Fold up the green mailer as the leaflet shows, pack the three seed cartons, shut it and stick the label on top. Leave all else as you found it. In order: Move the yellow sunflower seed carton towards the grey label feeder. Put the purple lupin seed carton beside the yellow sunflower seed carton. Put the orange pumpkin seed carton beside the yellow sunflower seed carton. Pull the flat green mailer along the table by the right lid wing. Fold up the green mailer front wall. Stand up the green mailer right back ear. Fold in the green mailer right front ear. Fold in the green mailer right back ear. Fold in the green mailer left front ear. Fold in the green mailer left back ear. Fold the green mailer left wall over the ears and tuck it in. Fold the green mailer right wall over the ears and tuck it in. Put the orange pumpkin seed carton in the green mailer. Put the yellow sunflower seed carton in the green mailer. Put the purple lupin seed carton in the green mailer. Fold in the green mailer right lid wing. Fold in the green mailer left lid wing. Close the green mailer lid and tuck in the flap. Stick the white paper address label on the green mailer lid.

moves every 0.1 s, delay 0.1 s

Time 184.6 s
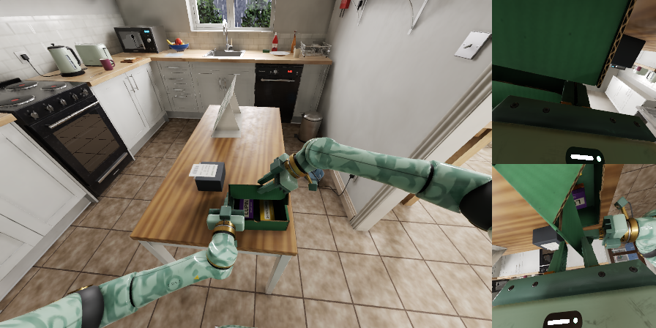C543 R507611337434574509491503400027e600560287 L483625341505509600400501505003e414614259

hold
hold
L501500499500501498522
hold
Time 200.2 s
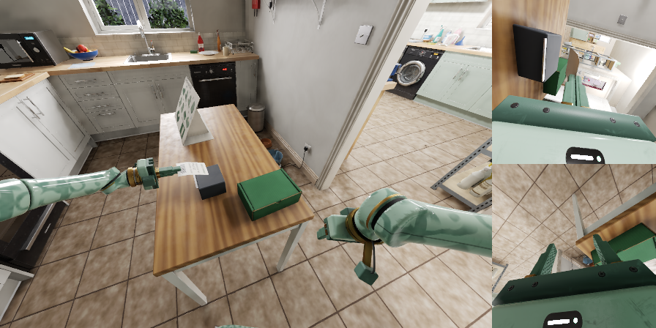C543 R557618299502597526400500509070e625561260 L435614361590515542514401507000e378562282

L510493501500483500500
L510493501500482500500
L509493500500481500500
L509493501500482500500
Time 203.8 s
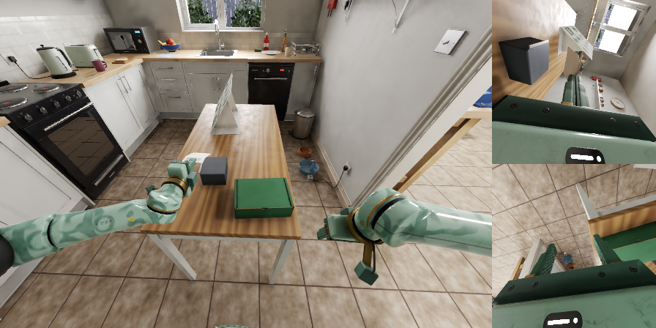C543 R557618299502597526400500509070e624561260 L450602361509517598502402517000e381581274

B502475523
B501485513
hold
hold
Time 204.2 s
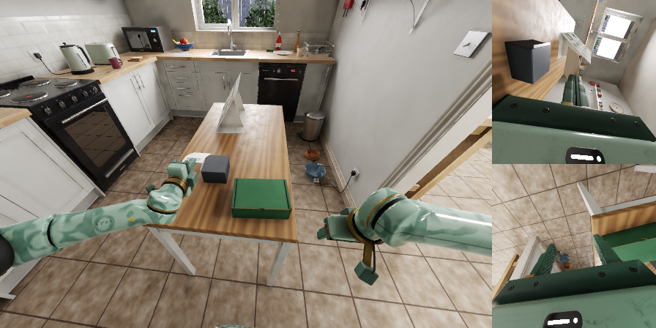C543 R557618299502597526400500509070e624561260 L450602361509517598501402517000e381581274

hold
hold
hold
hold
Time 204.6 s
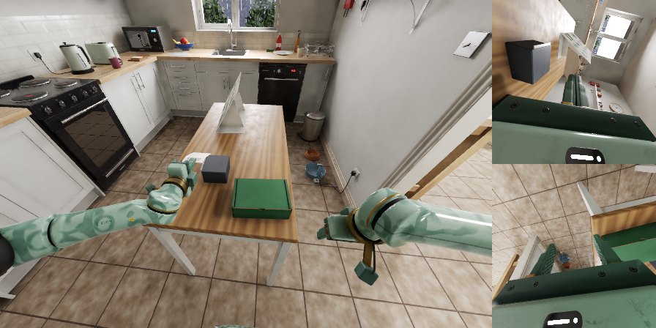C543 R557617299502597526400500509070e624561260 L450602361509517598501402517000e381581274

hold
R498499504501496500460 L508501497
R496500510501492501460 L518503493499500500500
R493500516502487501460 L532506489498499500500
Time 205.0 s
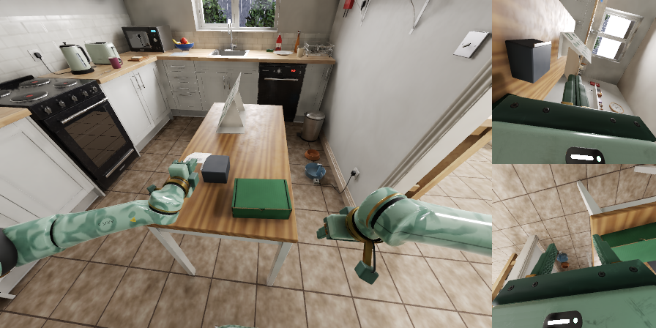C543 R557617301500596527400499504038e624561260 L453603360509518598501402518000e384583275

R491500520502484501462 L541508486498499500500
R490499522502482501500 L545509484498499500500e536527511
R489499523503481502500 L546509484498499500500e539525510
R489499523503481502500 L546509484497499500500e543525507
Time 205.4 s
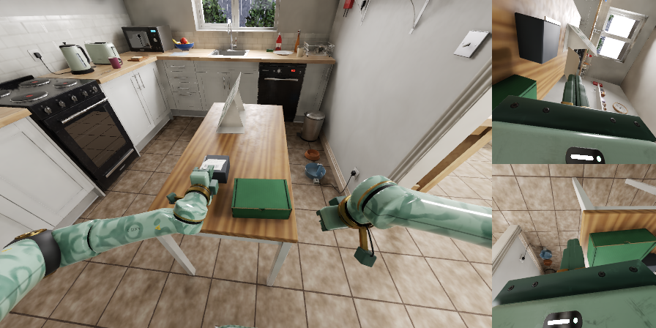C543 R553617309493596528402498482000e623562262 L469606355507520598501402520000e394591278

R490499523503482502500 L547509483497499501500e545524503
R490500521503482502500 L545509483498499500500e545522501
R489500522503481502500 L546509484498499500500e546520499
R489499522503481501500 L545509484498499500500e547517497
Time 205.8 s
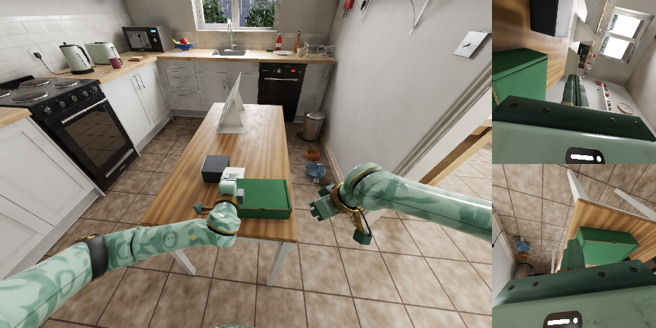C543 R548617318482594529410497456000e621564265 L488610348505524597501403524000e412601280

R490499522503482501500 L545509484497499500500e547514496
R490499522503482502500 L546509483497499500500e547511494
R490499521503481502500 L544509484498499500500e546508493
R489499521503481502500 L536506487499499500500e536504493
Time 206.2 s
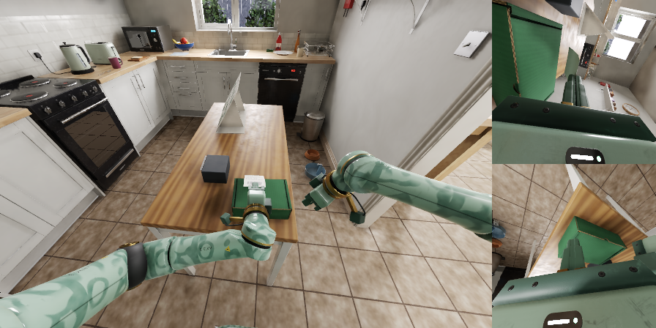C543 R544617328473593526425497434000e617566269 L508614342503528596501404528000e432608279

R489499521503481501500 L524504491499500500500
R489499521503482501500 L512502495
R489499522503482502500 L504501498499500500500
R490499522503481502500
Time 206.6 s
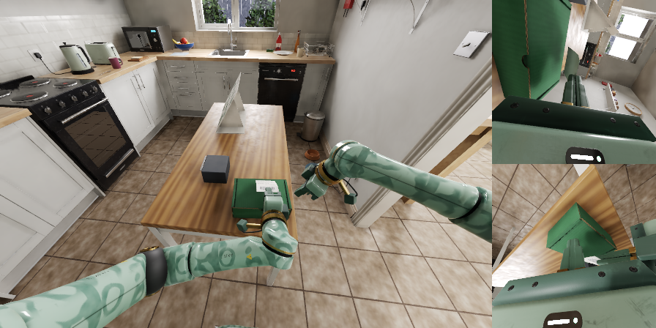C543 R539617337464591521446498416000e612567274 L517616339503529596501404529000e444609277

R490500521503481501500
R490499521503481501500
R490499521503482501500
R491500520503482501500
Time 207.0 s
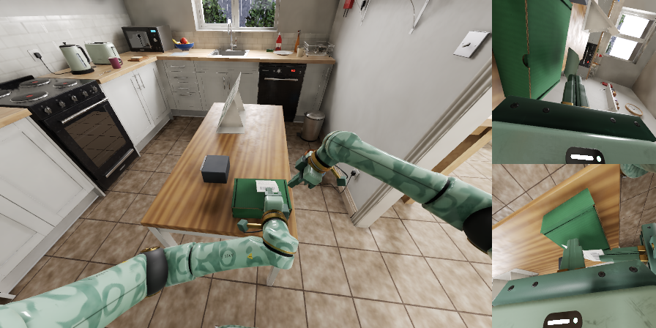C543 R535617346458590513471500404000e604569281 L517616339503529596501404529000e444609276

R491500520503482502500
R492499516502485501500
R494499511502490500500
R497499506502495500500
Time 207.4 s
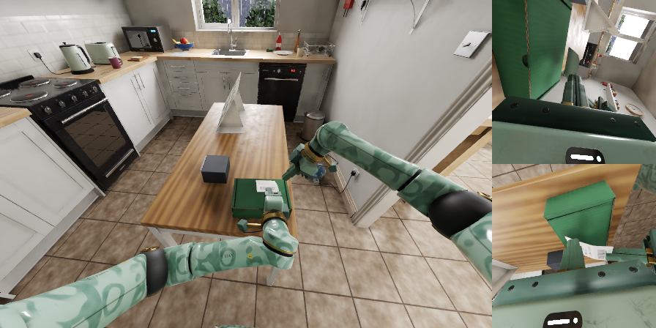C543 R531617354454589505494503400000e594569287 L517616339503529596501404529000e444609276

hold
R501500499500500500500
R500499499
hold
hold
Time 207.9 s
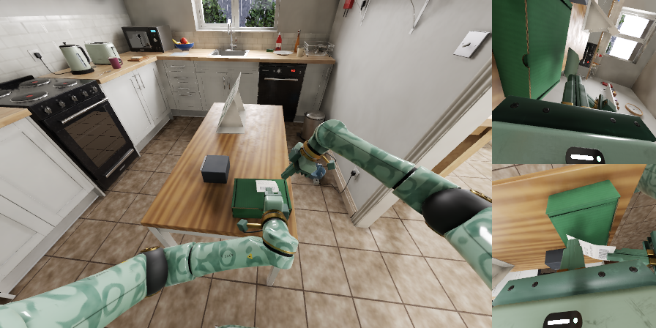C543 R531617355453588505497504400000e592569288 L517616339503529596501404529000e444609276

hold
L500506499499500500500
L499512499498500500500
L500517498497500500500
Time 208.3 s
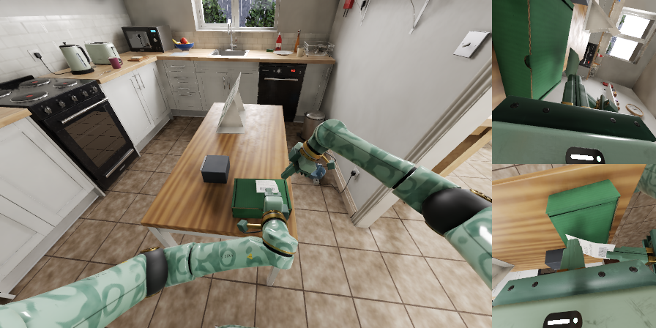C543 R531617355453588505497504400000e592569288 L517618339503530595501405530000e444609276

R499501500 L500519498496500500500
R491507500 L500518498495500500500
R480513500 L500516499494500500500
R471519500 L500514499494500500500
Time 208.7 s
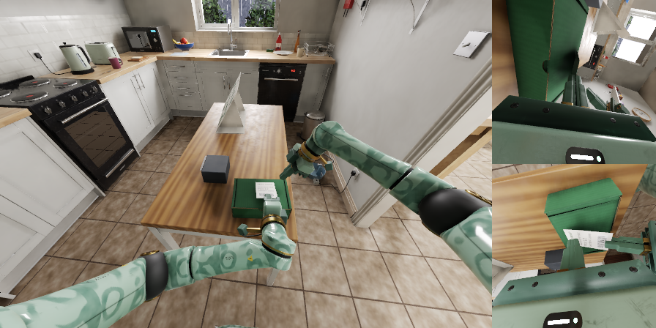C543 R528619355453588505497504400000e591570289 L517625338502536593501407536000e444610275

R467522501 L500511499494500500500
R474521501 L500509500495500500500
R483517500 L500507500e499498504
R490513500 L500504500499501500500e498498504
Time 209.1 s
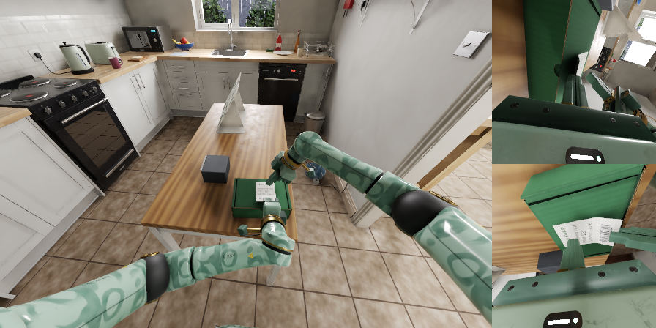C543 R517628355453588505497504400000e582574291 L517630338502543590501410543000e445611274

R493512500 L500501500499501500514
R495510500 L500498500
R496507500 L499498500
R498504500 L500497501
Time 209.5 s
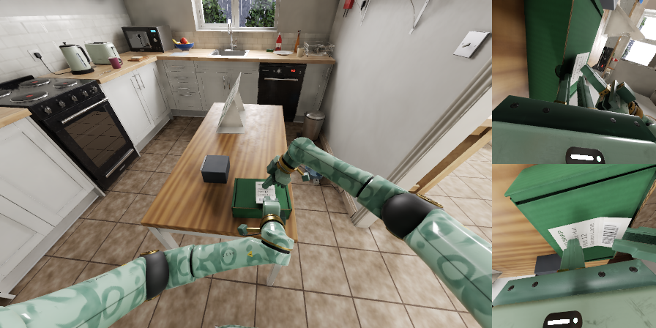C543 R514632355453588505497504400000e578577291 L517630338503544590501410544014e444610275

L500496501
L500497497
L499499493
L499500489
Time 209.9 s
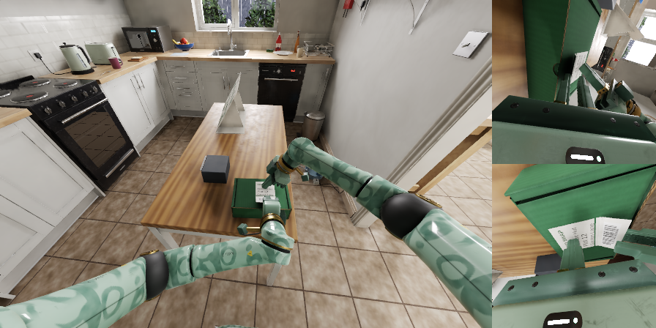C543 R514632355453588505497504400000e577577291 L517629338503544590501410544014e444610275

L498499488
L492496489
L484493491500500500520
L475490494
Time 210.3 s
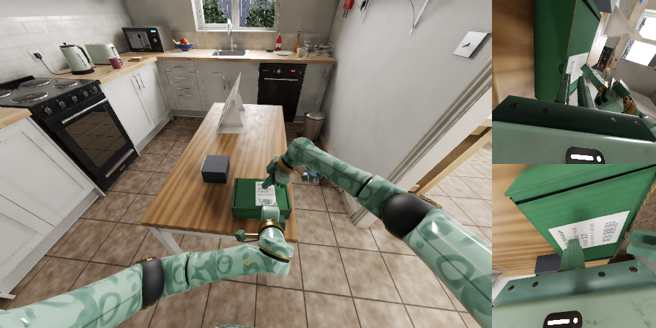C543 R514632356453588505497504400000e577577291 L514628333503544590501410544014e442612272

R498503500 L467488496e470501498
R498497499 L458487500e462498499
R498491495 L453487503e457496499
R499491484 L450486503e454492498
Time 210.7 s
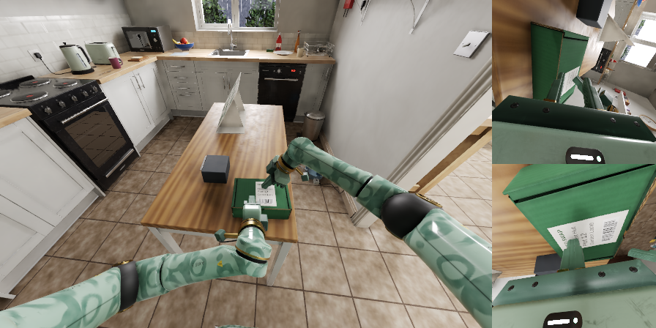C543 R513632355454588505497504400000e578576291 L500623331503544590501410544034e430613270

R500496474 L450485502e454489497
R500504478 L456487501e458487496
R500510488 L463490502e465487496
R499510496 L478494502e480492498
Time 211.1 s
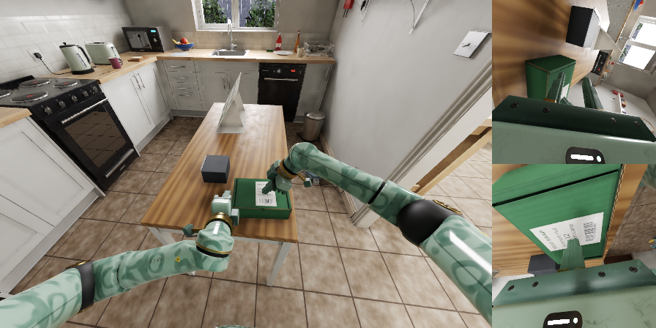C543 R513631347453588505497504400000e585578288 L480618332504544590501410544034e410608269

R500505499 L491497501e493497499
R500498498 L499499500e501500500
R500492495 Le502501500
R499491484
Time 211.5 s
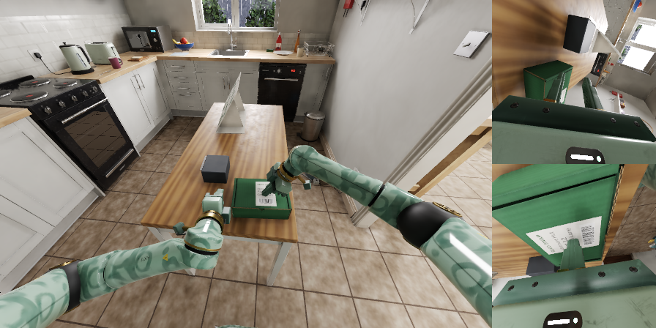C543 R513631345453588505497504400000e586578287 L476617332503544590501410544034e405606268

R499496474
R500504478
R500509489
R499509497 L500500500
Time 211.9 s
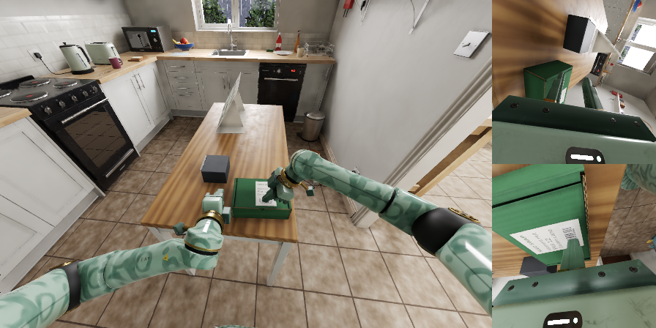C543 R513632338453588505497504400000e591579285 L476617332503544590501410544034e405606268

R499506499
R500499500
R501491499500500500540
R508476499500500500540
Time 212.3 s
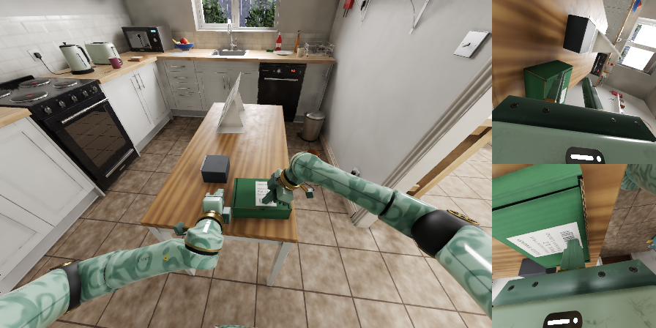C543 R513631337453588505497504400006e591579284 L476617332503544590501410544034e405606268

R518466498500500500540
R532467497500500500514
R543474497
R549479497
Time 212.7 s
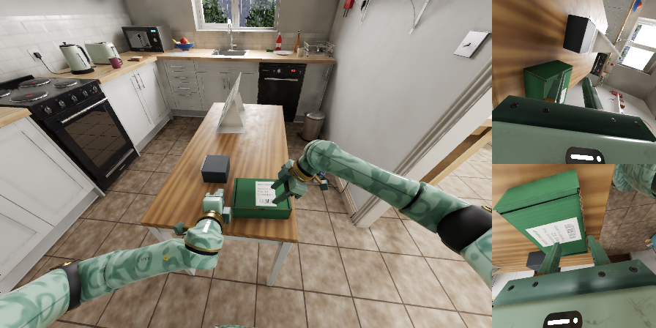C543 R525619337454588505497504400050e601572281 L476617332503544590501410544034e405606268

R550481497
R544484497
R535487498
R520493499
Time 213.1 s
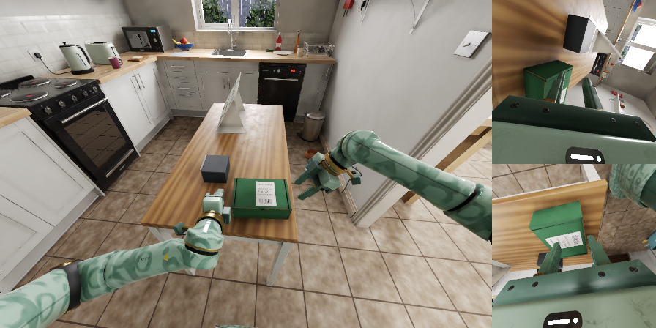C543 R544612336453588505497504400050e612567274 L476617332503544590501410544034e405606268

hold
hold
hold
hold
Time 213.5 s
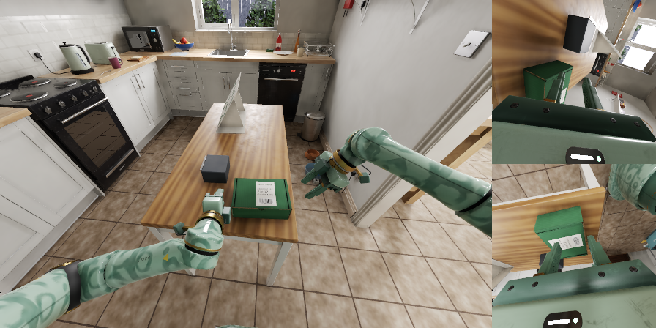C543 R545612336453588505497504400050e613567273 L476617332503544590501410544034e405606268

R504496499 L493492500500500500510
R507492499 L487485500
R509490499 L483482500
R509490499 L483482501
